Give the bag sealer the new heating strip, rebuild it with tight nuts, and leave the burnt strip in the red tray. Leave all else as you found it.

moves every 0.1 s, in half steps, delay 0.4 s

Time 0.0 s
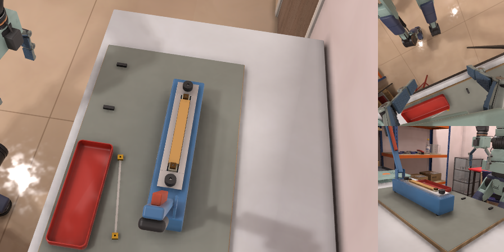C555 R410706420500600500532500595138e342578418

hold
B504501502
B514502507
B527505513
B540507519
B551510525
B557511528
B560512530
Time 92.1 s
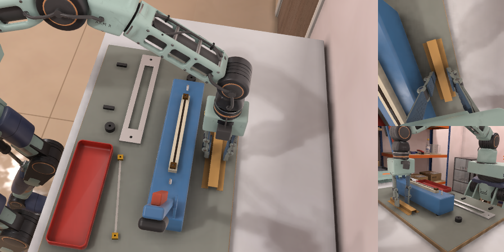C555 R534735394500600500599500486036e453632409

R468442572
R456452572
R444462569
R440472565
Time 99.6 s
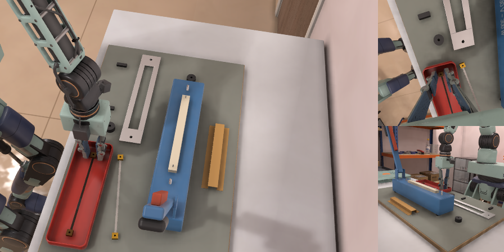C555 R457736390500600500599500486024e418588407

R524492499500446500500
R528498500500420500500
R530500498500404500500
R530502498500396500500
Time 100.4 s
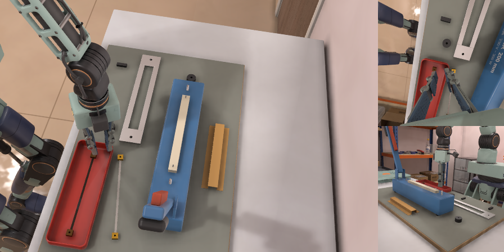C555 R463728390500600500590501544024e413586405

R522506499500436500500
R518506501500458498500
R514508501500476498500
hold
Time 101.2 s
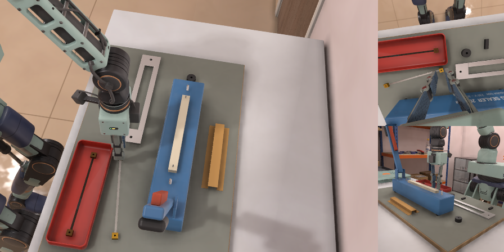C555 R474730390500600500498500600024e418591394

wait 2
R500516502
R500532502
R502534502
R500524500
R500512500
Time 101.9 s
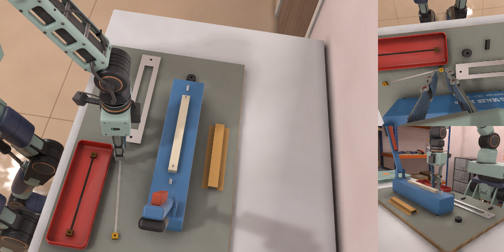C555 R474730390500600500497500600024e418591394

hold
R500500500
R500500500500500500485
hold
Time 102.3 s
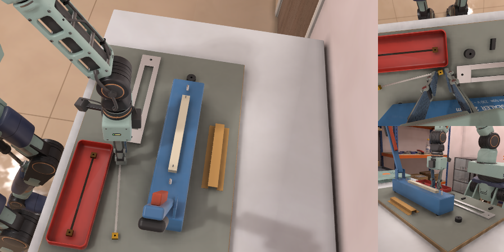C555 R474736390500600500497500600024e422594393

hold
hold
hold
hold
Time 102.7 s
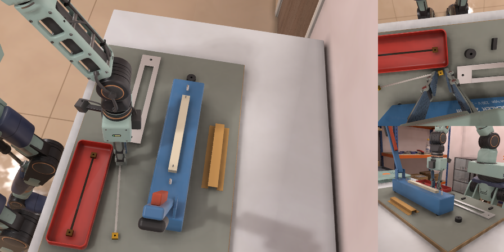C555 R474737390500600500497500600022e423595393

R500500500500500500495
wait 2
R500484500
R504468506
R515454525500502500500
R529450546500504502500
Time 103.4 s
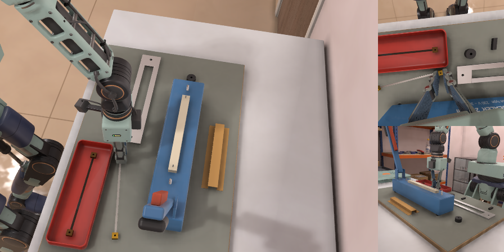C555 R474737390500600500497500600013e423595393

R546448563500506500500
R556448569500510500500
R562450568500510500500
R570452566500510500500
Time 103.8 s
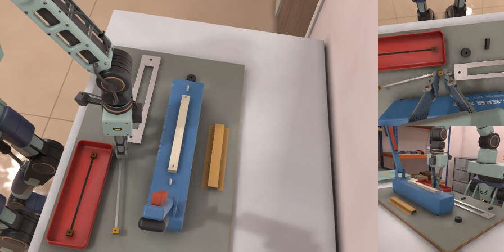C555 R475731393500600500498500600013e420592395

R575456562500510500500
R579460559500510500500
R579466551500510498500
R574474540500508498500
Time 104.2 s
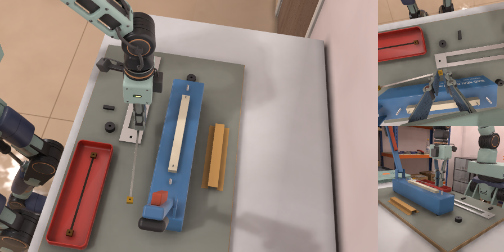C555 R487719407500600500504500600013e421591403

R562486530
R545500519
R525512509
R508518500
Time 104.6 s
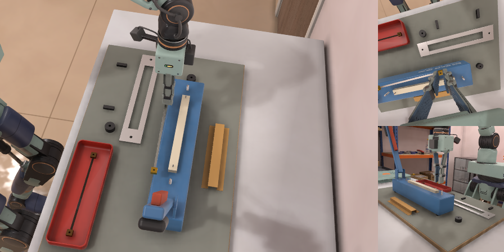C555 R504710420499600499512501599013e428596409

R500512498
hold
hold
hold
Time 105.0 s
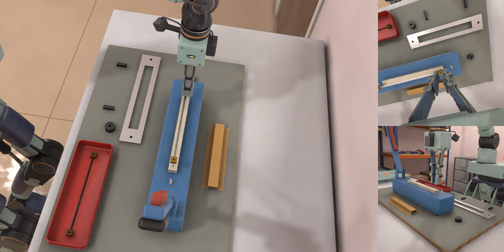C555 R514710424499600500514501599013e435602412

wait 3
R500502500
R498506500502500500500
R498508500
R498510500
R500510502
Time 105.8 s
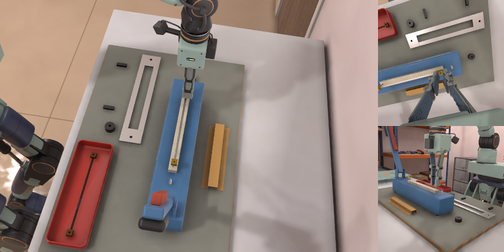C555 R514711424500600500514500599013e435603412

R500510500
R500508500
R500508500
R500506500500500500511
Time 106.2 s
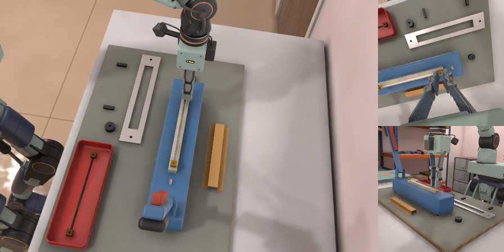C555 R514713424500600501514499599013e436603411

hold
hold
hold
hold
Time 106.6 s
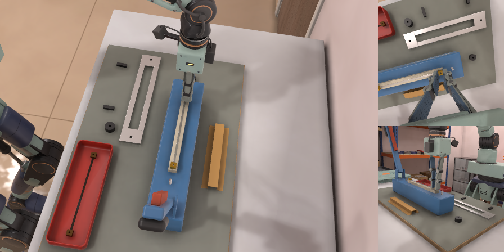C555 R514715424500600501514499599013e436604411

hold
R500482500
R500468498498502500512
R509468488498506500500
R517478475500512500500
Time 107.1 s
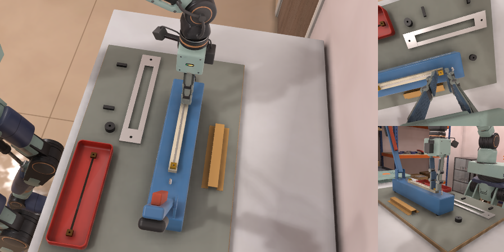C555 R514715424500600501514499599024e437604411

R528490458502536500500
R535500446500560500500
R544510438500582500500
R548518433500598500500e535546488
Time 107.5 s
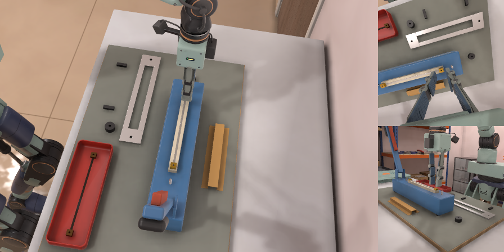C555 R514710423500600500515500599034e435602411

R548528431500606500500
R544536434500604500500
R537544448498594500500
R528548462498582498500
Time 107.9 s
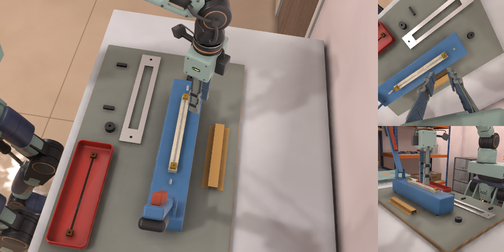C555 R522709412500600500554500584036e439607410

R519550475498564498500
R511548483500544498500
R507542490500526500500
R502528494498510500500
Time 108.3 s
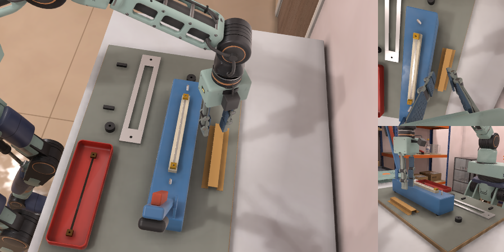C555 R531717398499600501597501524036e448620407

R500514500
hold
hold
hold
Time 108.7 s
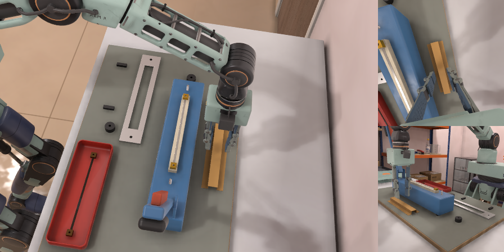C555 R534727394500600501599500487036e452628407

hold
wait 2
R500510500
R500522500
R500528500
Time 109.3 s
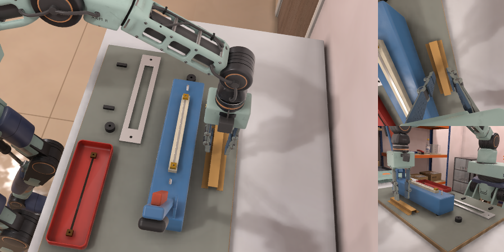C555 R534729394500600500599500486036e452629407

R500526500
R502520500
R502514500
R500508500
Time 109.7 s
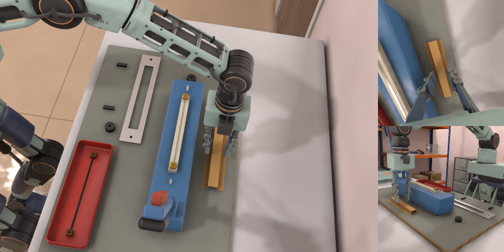C555 R534732394500600500599500487036e452630407

hold
hold
R500498500500500500485
hold
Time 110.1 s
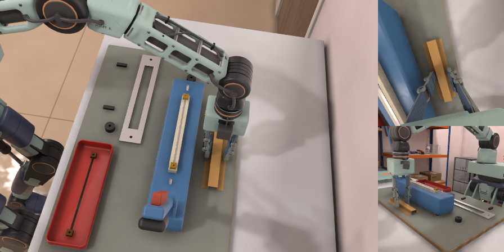C555 R534736394500600500599500487036e453633407

R500500500
hold
hold
hold
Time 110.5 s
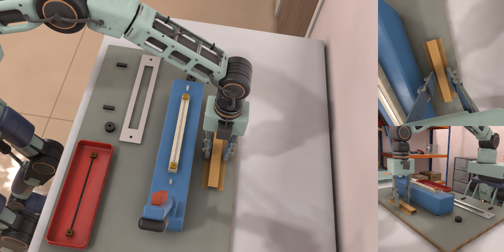C555 R534736394500600500599500487030e453633407

R500480500
R498458500
R492428502
R484408503
R461404508
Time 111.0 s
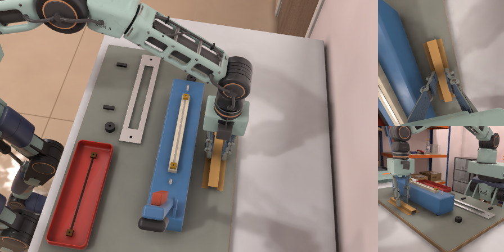C555 R534736394500600500599500487024e453633407

R441414511
R423438516
R415464517
R425490514500502502500
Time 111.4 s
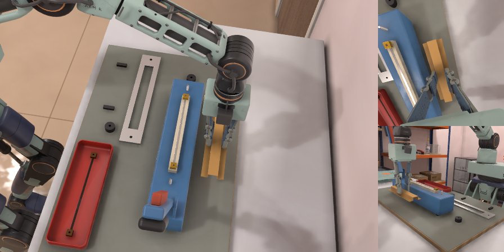C555 R532719395501600500599499486024e450624408

R443506511
R470518506
R492518502
R500512500
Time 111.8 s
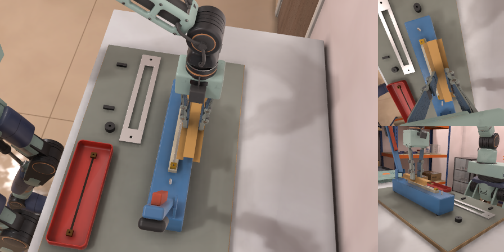C555 R515708398501600500599499486024e436604411

R500506500
hold
hold
hold
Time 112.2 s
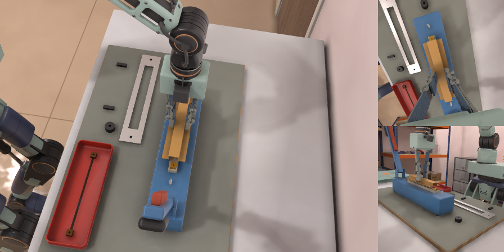C555 R509711399500600500599500485024e432599412

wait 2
R498500500500500494500
R496504500499498482500
R492504502497498476500
R492504502497500482500
R498508500e490492495
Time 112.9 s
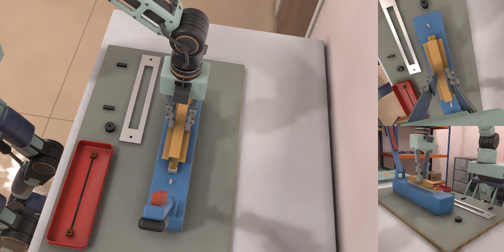C555 R509711399500600500599500486024e432600412

R502510498
R502512498
hold
R504502500
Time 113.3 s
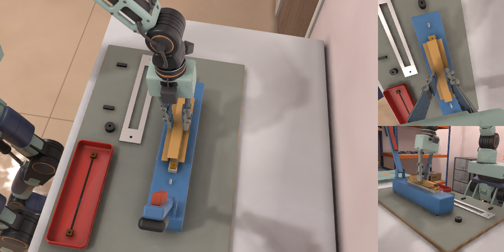C555 R508712399514599498598486486024e426594413

R506502500502500506500
R504504500501500514500
R506506498503500518500
R504504498503500518500
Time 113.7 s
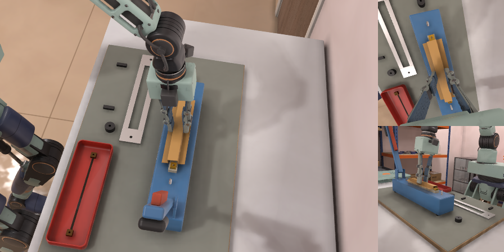C555 R508714399514599498598486486024e427594412

R502506498501500512500
R500508500
R500508502
R500510500500500498512
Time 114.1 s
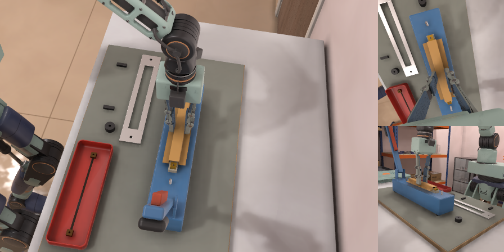C555 R509715399503600500599497486024e431598411

R500508500
hold
hold
hold
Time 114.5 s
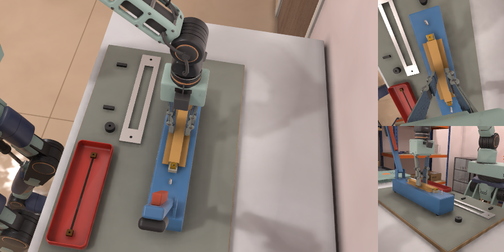C555 R510717399500600500599500486024e434602411

hold
R500482500
R498466500500500500532
R492462506
R479470515
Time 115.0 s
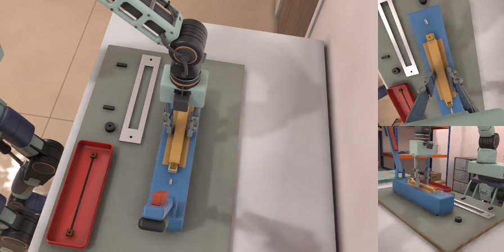C555 R510717399501600500599500486036e434602411

R460482536
R441496557
R436508572
R437518579
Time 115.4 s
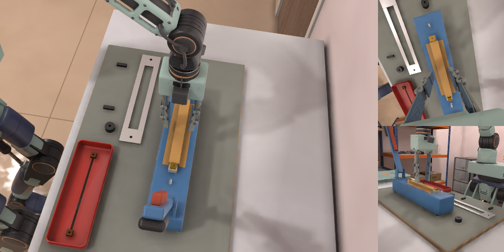C555 R508711400501600500599499486052e432599411

R445528583
R453536585
R461544582
R469548578
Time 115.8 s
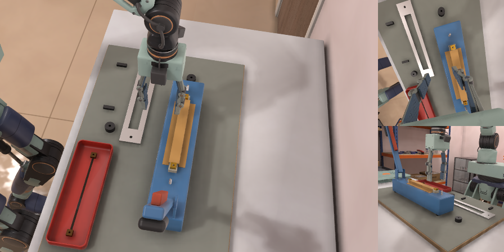C555 R496711413501600500599499486068e423592416

R478550565
R487550547
R496540528
R499528514
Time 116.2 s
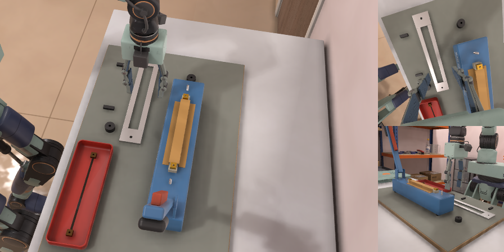C555 R486719431501600500599499486068e420590424

R500514504
hold
hold
hold
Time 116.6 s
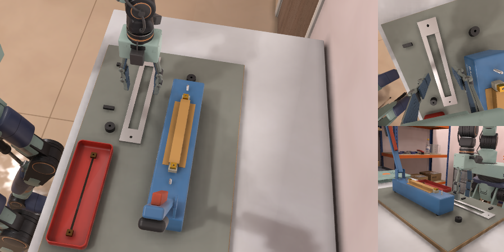C555 R484729440501600500599499486068e424593430

R500500500
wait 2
R500510502
R500520502
R500528502500500502500
R500526500
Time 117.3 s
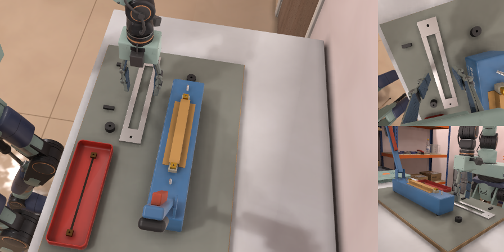C555 R484730440501600500599499486068e425594430

R500520500
R500514500
hold
hold
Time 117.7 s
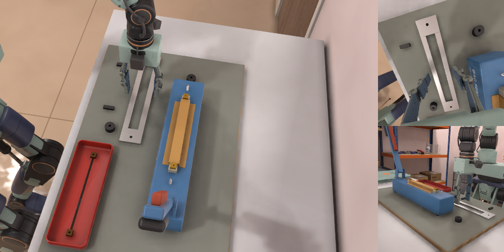C555 R484734441500600500599500486068e427596431

R500500500500500500479
R500500500
hold
hold
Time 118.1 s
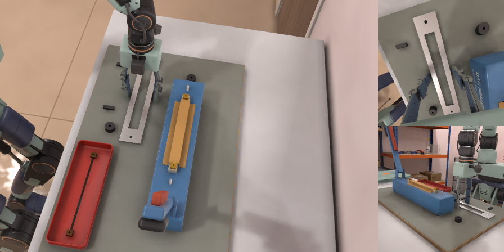C555 R484737441500600500599500486068e429598431

hold
hold
hold
hold
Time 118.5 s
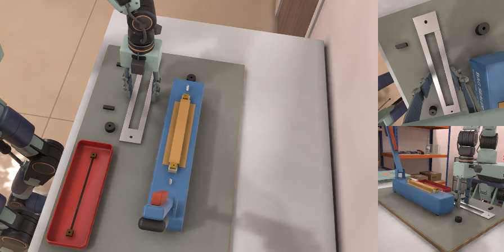C555 R484737441500600500599500486055e429598431

R500482498
R500462494
R503442476
R511430455e468468464
R520432435500500500500
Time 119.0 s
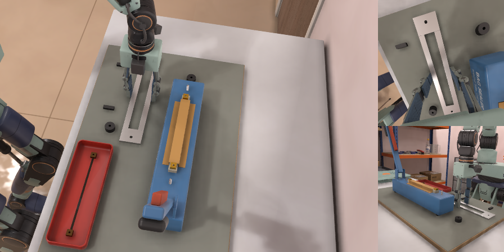C555 R484737441500600500599500486055e429598431

R526440425
R535448420
R543452418
R549460421
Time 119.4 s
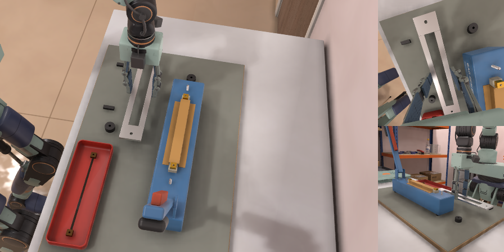C555 R485726435500600500599500486055e423593427

R557466421
R560476429
R560486439
R549498455
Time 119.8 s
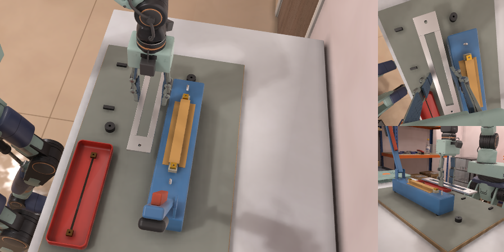C555 R492714418500600500599500486055e421590419

R536510470
R521516485
R508518496
R500510500
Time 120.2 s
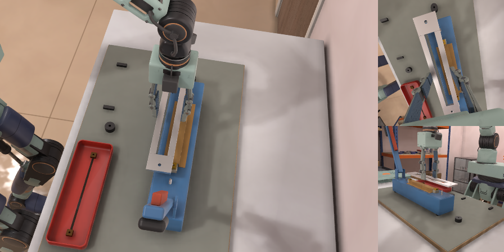C555 R505708403499600500599501486055e428596413

hold
hold
hold
hold
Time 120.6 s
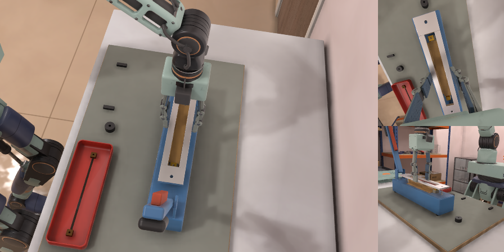C555 R510712398500600500599500486055e433600411

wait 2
R500500502
R500504502
R500508502
R500510500
R500510500
R500510500
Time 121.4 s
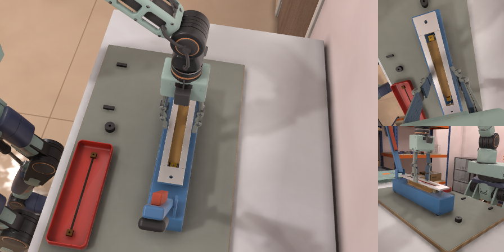C555 R510712399500600500599500486055e433600411

R500510500502500500500
R500510500
R500510500
R500510500
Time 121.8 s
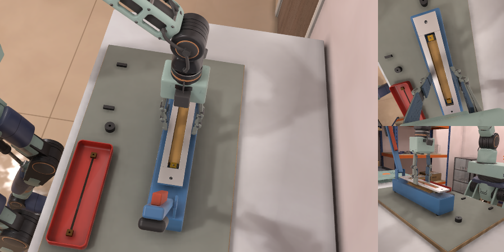C555 R510714399500600500599500486055e433601411

R500510500500500500513
hold
hold
hold
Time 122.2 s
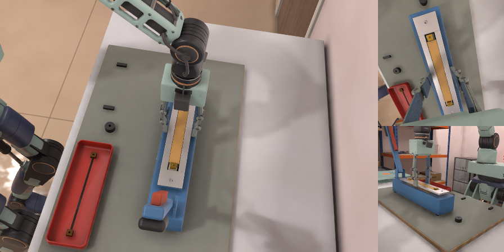C555 R510717399500600501599500486055e434602411

hold
hold
R498482500
R500464502498500500468
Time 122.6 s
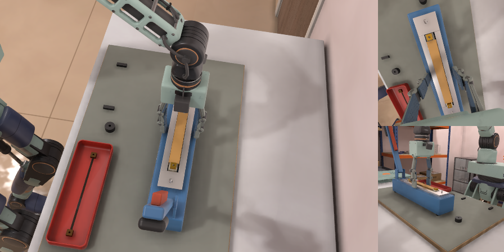C555 R510718399500600501599500486068e435602411

R501458510498498498500
R503466524500492500500
R507474546500472500500
R510482567500448500500
R510490577500420500500
